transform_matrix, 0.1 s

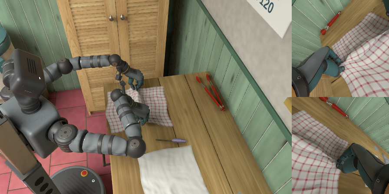R 408 -285 884, 0 0 -100, 64 -77 -1, 0, tips 13 32 125, 18 48 125, 4 47 126, -12 47 122, -28 49 110. L 558 -135 883, 0 0 -100, -64 77 0, 0, tips 15 -33 123, 18 -48 124, 5 -47 124, -13 -47 122, -28 -49 109. Camera -163 -738 1879, 53 40 -75, 60 -80 0
right matrix: 0.768 0.640 -0.004 0.408 0.640 -0.768 0.004 -0.285 0.000 -0.006 -1.000 0.884; gripper: 0.000; thumb: 0.013 0.032 0.125; index: 0.018 0.048 0.125; middle: 0.004 0.047 0.126; ring: -0.012 0.047 0.122; little: -0.028 0.049 0.110
left matrix: -0.770 -0.639 -0.002 0.558 -0.639 0.770 0.000 -0.135 0.002 0.001 -1.000 0.883; gripper: 0.000; thumb: 0.015 -0.033 0.123; index: 0.018 -0.048 0.124; middle: 0.005 -0.047 0.124; ring: -0.013 -0.047 0.122; little: -0.028 -0.049 0.109

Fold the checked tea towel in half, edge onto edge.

right matrix: 0.768 0.640 -0.003 0.407 0.640 -0.768 0.002 -0.285 -0.001 -0.004 -1.000 0.906; thumb: 0.017 0.056 0.116; index: 0.019 0.036 0.120; middle: 0.005 0.041 0.123; little: -0.027 0.049 0.110
left matrix: -0.769 -0.639 -0.002 0.558 -0.639 0.769 -0.001 -0.134 0.002 0.000 -1.000 0.906; thumb: 0.017 -0.053 0.116; index: 0.019 -0.036 0.120; middle: 0.005 -0.043 0.122
